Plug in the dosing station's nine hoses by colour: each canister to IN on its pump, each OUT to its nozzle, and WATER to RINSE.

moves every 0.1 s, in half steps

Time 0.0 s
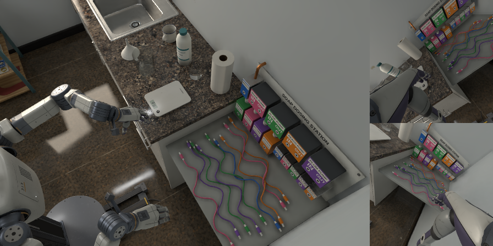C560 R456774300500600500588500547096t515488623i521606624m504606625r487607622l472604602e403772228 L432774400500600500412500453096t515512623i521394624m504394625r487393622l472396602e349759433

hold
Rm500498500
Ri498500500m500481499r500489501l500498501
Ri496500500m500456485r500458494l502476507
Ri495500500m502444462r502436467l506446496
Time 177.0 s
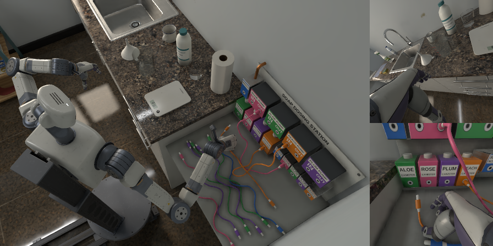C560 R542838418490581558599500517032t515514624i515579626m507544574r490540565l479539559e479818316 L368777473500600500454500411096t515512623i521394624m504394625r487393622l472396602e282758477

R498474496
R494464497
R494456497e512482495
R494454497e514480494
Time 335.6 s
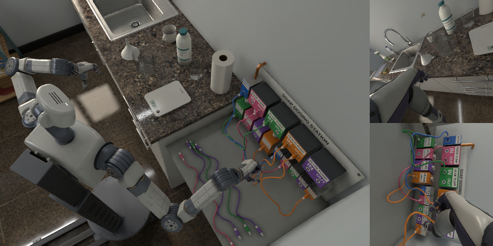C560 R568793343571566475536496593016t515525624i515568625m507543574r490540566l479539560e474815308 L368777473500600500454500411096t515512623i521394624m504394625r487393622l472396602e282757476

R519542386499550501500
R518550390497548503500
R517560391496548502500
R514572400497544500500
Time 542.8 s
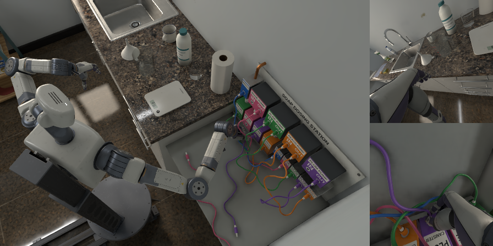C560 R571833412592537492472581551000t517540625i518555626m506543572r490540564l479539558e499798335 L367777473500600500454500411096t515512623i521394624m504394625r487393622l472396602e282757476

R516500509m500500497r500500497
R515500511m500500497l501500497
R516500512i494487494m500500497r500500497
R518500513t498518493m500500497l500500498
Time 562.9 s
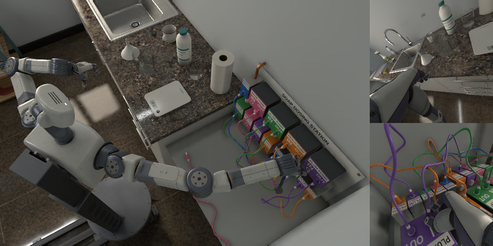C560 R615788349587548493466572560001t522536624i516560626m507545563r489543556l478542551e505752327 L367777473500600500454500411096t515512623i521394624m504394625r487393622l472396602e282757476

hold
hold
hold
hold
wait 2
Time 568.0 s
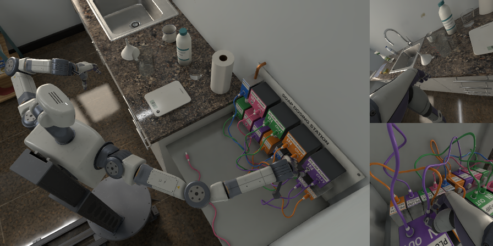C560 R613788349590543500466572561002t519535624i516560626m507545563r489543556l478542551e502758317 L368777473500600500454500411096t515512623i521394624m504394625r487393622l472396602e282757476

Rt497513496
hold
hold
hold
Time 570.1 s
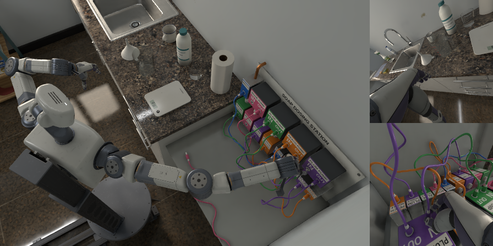C560 R615788350588547499462572558001t518536624i516560626m507545563r489543556l478542551e504753326 L367777473500600500454500411096t515512623i521394624m504394625r487393622l472396602e282757476

hold
hold
R500502500
R496500499
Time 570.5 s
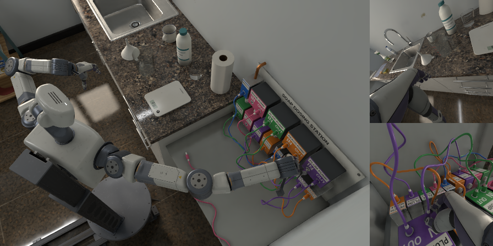C560 R614788350588547499462572558001t518536624i516560626m507545563r489543556l478542551e504753325 L367777473500600500454500411096t515512623i521394624m504394625r487393622l472396602e282757476

R494500497
R493496499t499520492i503477490
R493496499t498512496i502484495
hold
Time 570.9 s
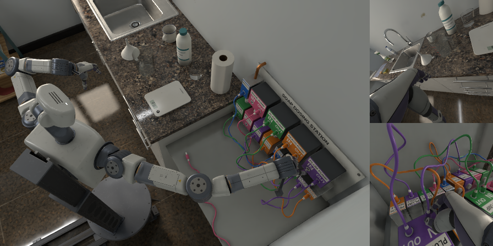C560 R613787350588547499462572559002t518536624i516560626m507545563r489543556l478542551e503754322 L368777473500600500454500411096t515512623i521394624m504394625r487393622l472396602e282757476

hold
Rt499513496
hold
hold
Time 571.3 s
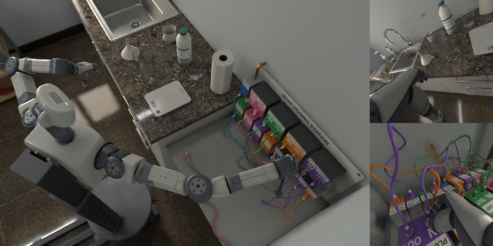C560 R613787350588547499462572559002t518535625i516560626m507545563r489543556l478542551e503755322 L368777473500600500454500411096t515512623i521394624m504394625r487393622l472396602e282757476

hold
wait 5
R499502501500498500500
R499502501499498501500
R503502503
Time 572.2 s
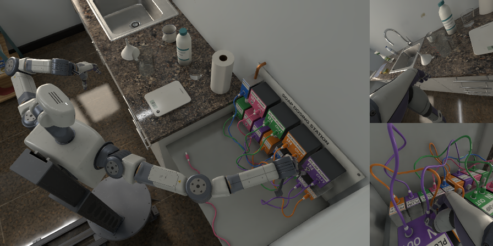C560 R613788350588547500462572558002t518535625i516560626m507545563r489543556l478542551e503754322 L368777473500600500454500411096t515512623i521394624m504394625r487393622l472396602e282757476

R507500504
R509500505
R509500505
hold
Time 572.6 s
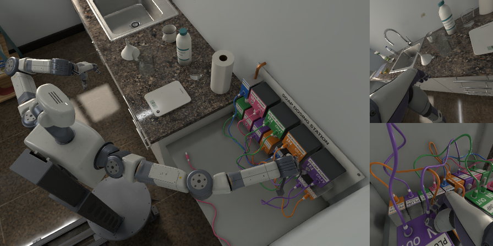C560 R614788351588548500461572558002t518535625i516560626m507545563r489543556l478542551e504753326 L368777473500600500454500411096t515512623i521394624m504394625r487393622l472396602e282757476

hold
Rt499517494i503481493
Rt499516495i503482494
Rt499518493i503480492
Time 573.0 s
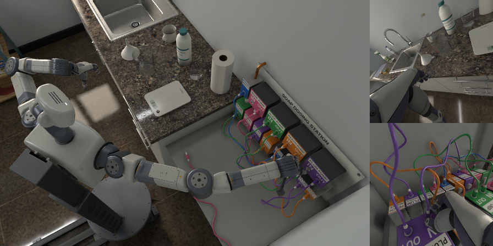C560 R615788351588548500461572558002t518535624i516560626m507545563r489543556l478542551e504753326 L368777473500600500454500411096t515512623i521394624m504394625r487393622l472396602e282757476

R501500501500500500500t500521492i504477490
Rt500524491i504474489
Rt500522492i503476490
Rt500524491i500475489
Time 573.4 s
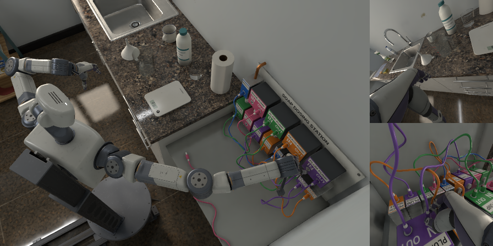C560 R615787351588547500461572558002t518535624i519560626m507545563r489543556l478542551e504752326 L368777473500600500454500411096t515512623i521394624m504394625r487393622l472396602e282757476

Rt501526489i503472487
Rt501529487i506470486
hold
Rt501530487i506469485
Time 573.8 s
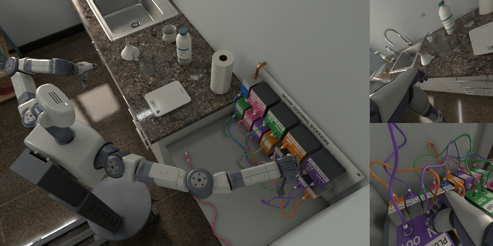C560 R615788351588548500461572558001t518536624i515560626m507545563r489543556l478542551e505753326 L368777473500600500454500411096t515512623i521394624m504394625r487393622l472396602e282757476

R504502501504498501500t501531486i506468484
R506500500507496501500
R507500501508496500500
R509500502507498498500
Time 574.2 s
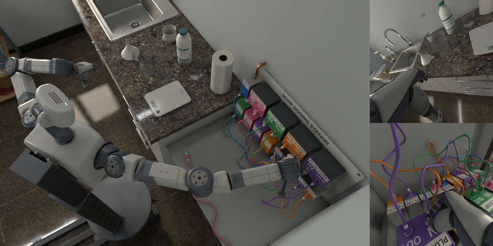C560 R615787350588548503460570559001t518536624i516560626m507545563r489543556l478542551e505752328 L368777473500600500454500411096t515512623i521394624m504394625r487393622l472396602e282757476

R510500504506498500500
R510500507504498498500
R512500508504498498500
R510502507501498499500
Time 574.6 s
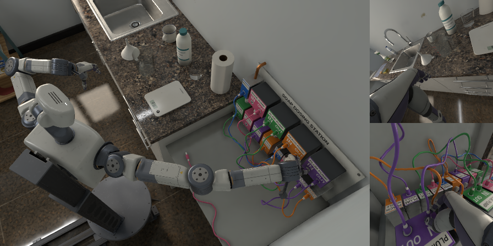C560 R616787351588547506459568562001t518536624i516560626m507545563r489543556l478542551e506752331 L367777473500600500454500411096t515512623i521394624m504394625r487393622l472396602e282757476

hold
hold
R507500504501500499500
hold
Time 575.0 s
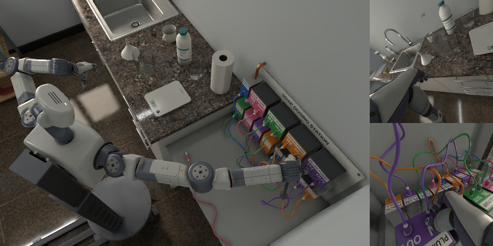C560 R616787351588547507459568561001t518536624i516560626m507545563r489543556l478542551e506752332 L367777473500600500454500411096t515512623i521394624m504394625r487393622l472396602e282757476

hold
R503502503t501530486
R499502501t500522491i504475489m500500502r500499502l500499501
R499502501t498506497i501491496m500500504r500499503l501499503
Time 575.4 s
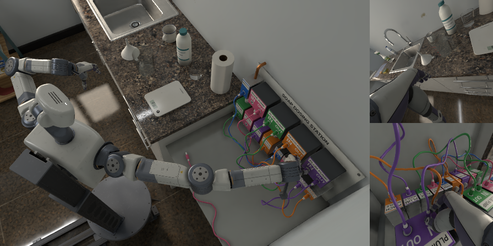C560 R616787351588547507459568561001t518536624i516560626m507545563r489543556l478542551e506752330 L368777473500600500454500411096t515512623i521394624m504394625r487393622l472396602e282757476

R499502499t497494500i499503499m500498508r501498508l501497506
R494502495500502500500t497493500i499505499m499499509r500499505l501498507
R487502491501504499500t497493500i499505500m499500508
R484504488500504497500i500503500m499502506r500500502
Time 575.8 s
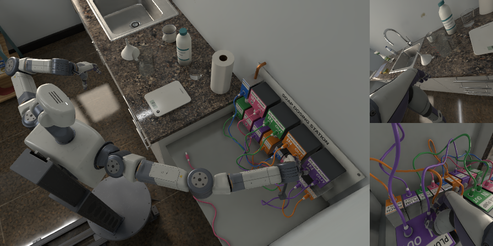C560 R615788350588547506460567562009t515529624i515564625m506543573r490541563l479539558e504754325 L368777473500600500454500411096t515512623i521394624m504394625r487393622l472396602e282757476

R484504488500504497500t500499500i500501500m500501505r500500502
R484504488500504497500i500499500m500500501r500500502l500500501
R484504491501504499500r500500503
R490502493501504499500m500500498r500499503
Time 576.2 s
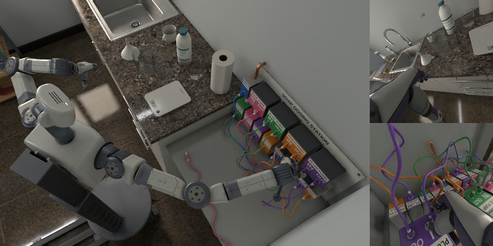C560 R612789348589545504463568563011t515528624i515565625m506544576r490541565l478539559e501759316 L368777473500600500454500411096t515512623i521394624m504394625r487393622l472396602e282757476

Rr500499503
Rm500500499
hold
hold
R496500502t500505500i500495500r500501500
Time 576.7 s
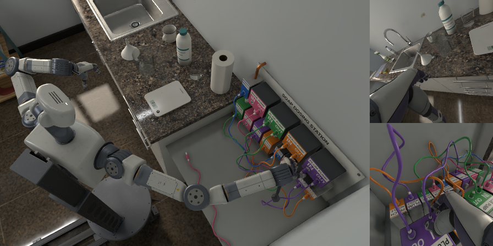C560 R611789348589545503464568564011t515528624i515565625m506544574r490540567l478539560e501760315 L368777473500600500454500411096t515512623i521394624m504394625r487393622l472396602e282757476

R495498503499498499500r500501499
Rt500505500i500495500
Rt500505500i501495500
Rt500504500i501495500
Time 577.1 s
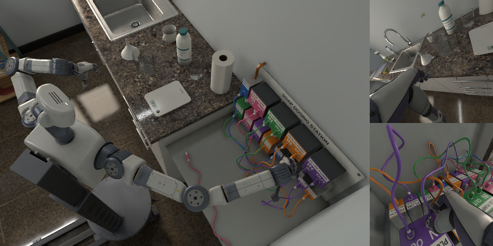C560 R611788348590544503464568564002t515534624i516559626m506544574r490540566l478539560e501761315 L368777473500600500454500411096t515512623i521394624m504394625r487393622l472396602e282757476

Rt500504500i501495500
Rt500505500i500499500
R499500501t500505500
Rt501506498i501492498
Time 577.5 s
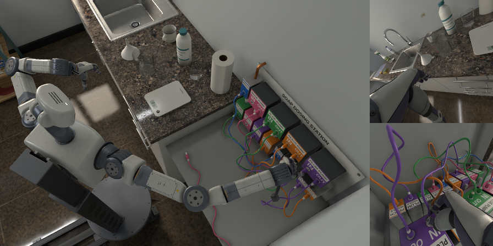C560 R611788348590544503464568563000t515538625i516558626m506544574r490540566l478539560e501761315 L368777473500600500454500411096t515512623i521394624m504394625r487393622l472396602e282757476

R503502503t501513495i502484495m500500497r500500497l501500497
R507502507t502518493i504478492
R513498509m500500497r500500497
R516496512m500500497r500500497l501501497
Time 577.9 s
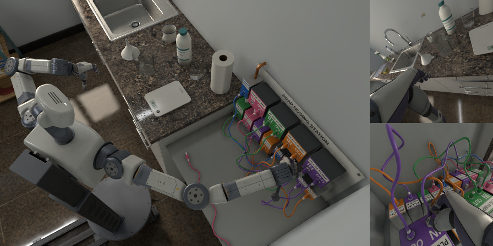C560 R611788348589545503464568563000t516538625i516555626m506544571r491540562l479539557e501759316 L367777472500600500454500411096t515512623i521394624m504394625r487393622l472396602e282757476

R521496516m500500497
R522498517m500500497r500500497
R525496520m500500497r500500497l500500498
R525498520
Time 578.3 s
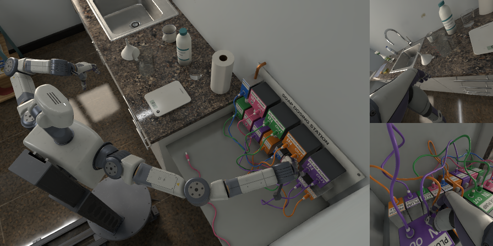C560 R613788349589545503463568563000t518538625i517555626m506544567r491540559l479540554e503756320 L367777472500600500454500411096t515512623i521394624m504394625r487393622l472396602e282757476

R524498518m500500497r499501498l500500498
R521500516
Rm500500497r499501499l500501499
hold
hold
